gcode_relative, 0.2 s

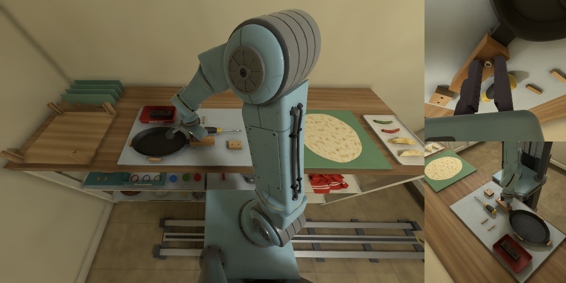R 384 278 72, 0 1 -100, 64 77 0, 17. Camera 11 185 590, 55 0 -83, 1 -100 0

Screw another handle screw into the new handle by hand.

G91 G1 X-3.5 Y1.1 Z0.2 A0.0 B-0.3 C25.6 S16.7
